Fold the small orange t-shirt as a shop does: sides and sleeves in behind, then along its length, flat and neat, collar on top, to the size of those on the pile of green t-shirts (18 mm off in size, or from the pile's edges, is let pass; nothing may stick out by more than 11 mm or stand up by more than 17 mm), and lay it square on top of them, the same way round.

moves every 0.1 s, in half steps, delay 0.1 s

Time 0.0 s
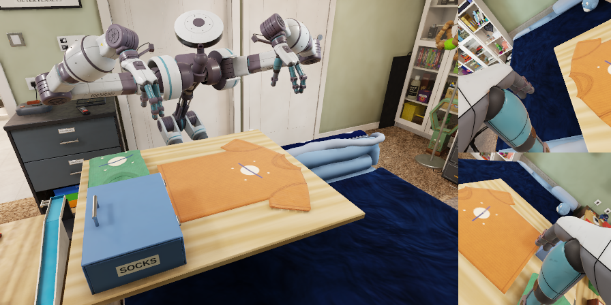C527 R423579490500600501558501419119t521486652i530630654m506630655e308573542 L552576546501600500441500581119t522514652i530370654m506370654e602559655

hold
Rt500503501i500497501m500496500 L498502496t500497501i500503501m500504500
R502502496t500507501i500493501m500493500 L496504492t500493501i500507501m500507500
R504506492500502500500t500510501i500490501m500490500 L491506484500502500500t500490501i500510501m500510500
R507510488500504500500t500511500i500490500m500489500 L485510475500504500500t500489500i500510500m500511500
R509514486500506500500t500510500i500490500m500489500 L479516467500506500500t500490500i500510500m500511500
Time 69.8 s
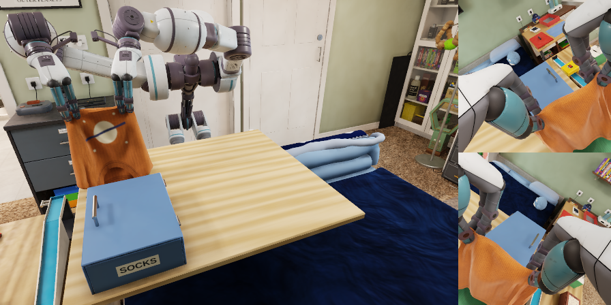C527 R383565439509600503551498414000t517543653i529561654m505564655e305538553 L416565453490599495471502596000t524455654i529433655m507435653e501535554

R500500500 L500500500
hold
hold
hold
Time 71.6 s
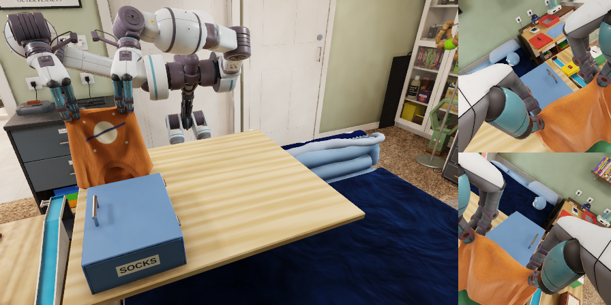C527 R384566438509599503551498414000t517543653i529561654m505564655e306538552 L416565452490599495472502596000t524455654i529433655m506435653e500535554

R515502479496502498500 L515504479496500500500
R515506479494500498500 L515506479496500500500
R513510479494500498500 L513508479494500498500
R511512480494500498500 L511512482492500498500
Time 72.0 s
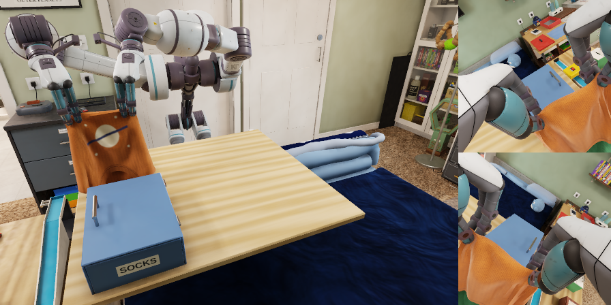C527 R387566433510599500550495414000t517543653i529561654m505564655e308537550 L419566447491599493471504596000t524455654i529433655m506435653e501536553

R509518484492500496500 L507520486492500496500
R506524490490500496500 L507526488490500496500
R502526494488500495500 L504526494490500496500
R500524500488500495500 L500524500490500496500
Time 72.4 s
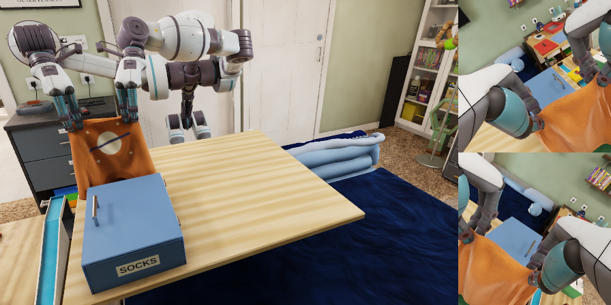C527 R389571430513599495550489414000t517543653i529561654m505564655e308539549 L421571444494599487472511595000t524455654i529433655m506435653e502538553

R496518510490500496500 L497516512490500498500e514494503
R493510522492500496500 L493510524492500498500
R488506534494500496500 L489504532494500498500e516500503
R486504539494500496500 L484506537494500496500e514518495
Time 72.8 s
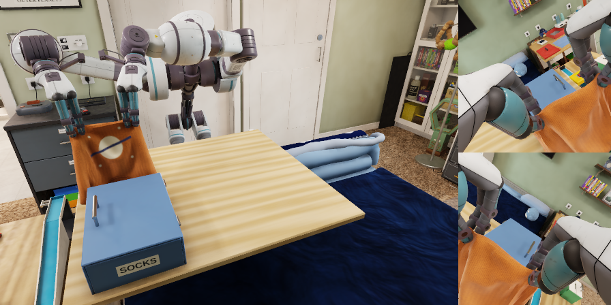C527 R388574432516598488550482415000t517543653i529561654m505564655e302544553 L420574446496598481472518594000t524455654i529433655m506435654e506537554

R484508537494500498500 L484508537494500496500
R484510533494500498500 L486510533494500498500
R487510531494500498500t507530489 L487508531494500498500
R489510532494500498500 L487510531496500498500
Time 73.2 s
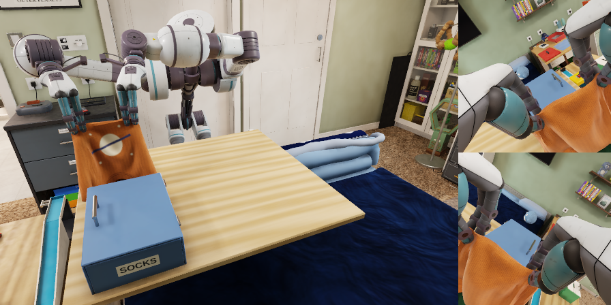C527 R385576440518597483549477416000t517543653i529561654m505564655e295549560 L417575454498597476472523593000t524455654i529433655m506435654e509539553

R489512530496500498500 L487510531496500498500
R487512527496500496500 L489512528494500496500
R487512527496498498500 L489514528e504490506
R489514528496498498500 L489514528496500498500
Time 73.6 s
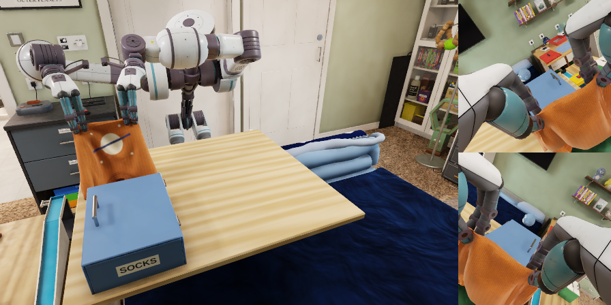C527 R382578446520596479549472417000t517543653i529561654m505564655e289556565 L415578460500596472473527592000t524454654i529433655m506435654e510538554

R489514528496500498500 L489512526496500498500i499522491
R489512526496500498500 L489512524496500498500
R491512520496500498500 L491512522496500498500
R493512516 L493510518e504516494
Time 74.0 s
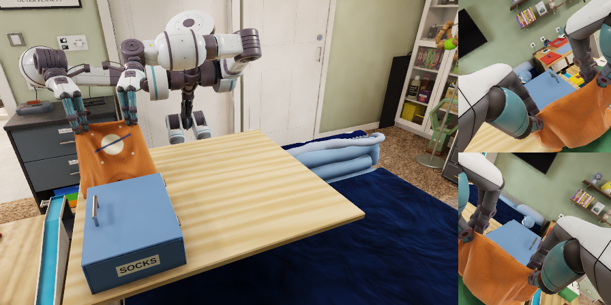C527 R380581451521595476548469418000t517543653i529561654m505564655e284564570 L412580465501595468473531591000t522454654i525432655m506435653e510537554

R493508512 L495508512e504526490
R498504508500500500500 L498506506500500500500e502526490
Le498514494
hold
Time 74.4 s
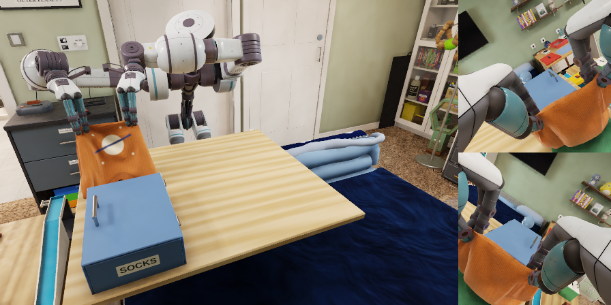C527 R379582454522595475548468419000t517543653i529561654m505564655e282568572 L412582467502595468473532591000t522454654i525432655m506435654e511541553

R498500500
hold
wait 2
R500500500498500500500
hold
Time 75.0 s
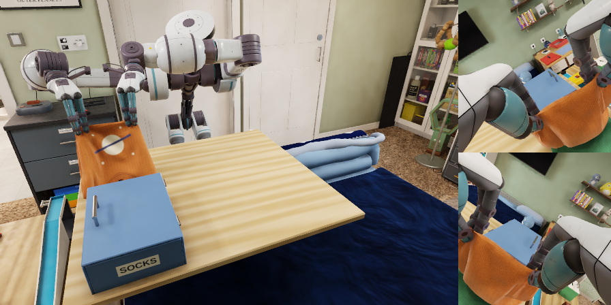C527 R379582454522595476548468418000t517543653i529561654m505564655e282568573 L411582467502595468473532591000t523454654i525432655m506435654e511542553

hold
hold
R498502504 L498504506498500498500
R496506510498500498500 L495508512
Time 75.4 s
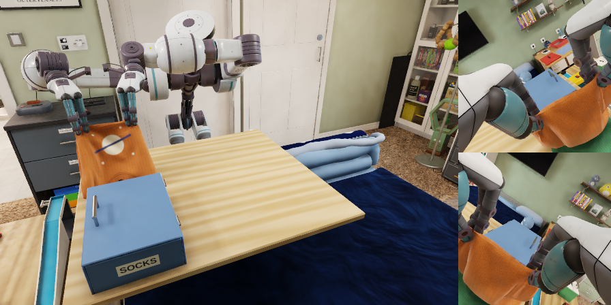C527 R379582454522594475548467419000t517543653i529561654m505564655e282569573 L411582467502595467473532591000t523454654i525432655m506435654e511542553

R491514520496500498500 L491514520496500498500
R489520528496500498500 L489518528496500498500
R486526533496500498500 L484524533496500498500
R486528535496500498500 L484528535496498498500
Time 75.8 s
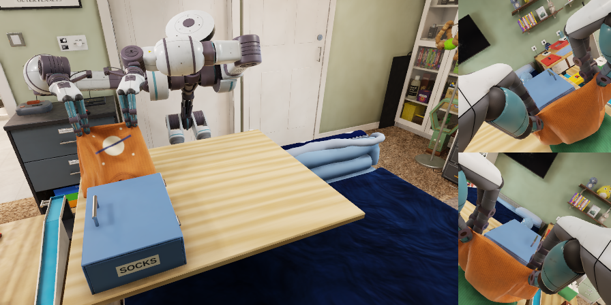C527 R377586458523593472548464420000t517544653i529561654m505564655e280575576 L410585472503594465474535590000t523454654i525432655m506435654e511542553

R484530533496500498500 L484530535496500498500e488500497
R484530533496498498500 L486530535496500496500e490496500
R486530533496498498500 L486530533
R486532533496500500500 L486532533498500498500
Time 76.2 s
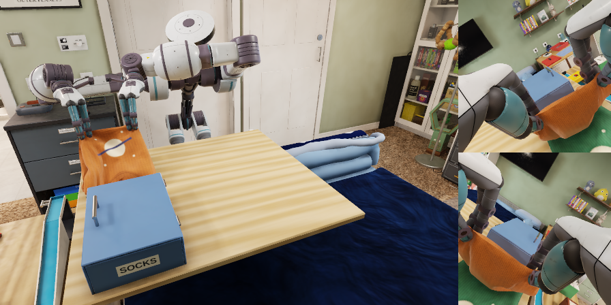C527 R374592465525592469548461421000t517544653i529561654m505564655e276587583 L407591479505592462474538589000t523454654i525432655m506435654e509543552

R487534531496500500500 L487534531496500498500
R487534531498500498500e492550538 L487534531
R487534531498500498500 L487534531498500498500e489532487
R487536531 L489534532498500498500e493548484
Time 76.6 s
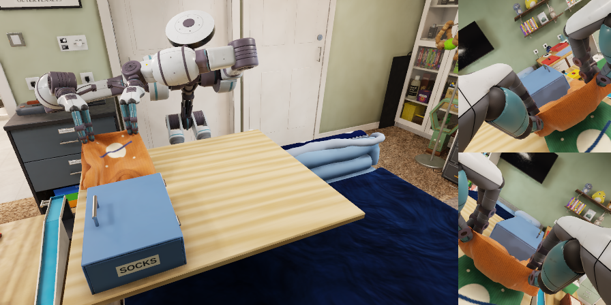C527 R371599472525591467547458422000t517544653i529561654m505564655e275599590 L404598486506591459475541588000t523454654i525432655m506435654e507545551

R489536530498500500500 L489538530498500500500
R489536528498500498500 L489536528498500500500
R489534526498500498500 L489534528498500498500
R489532524 L489530524
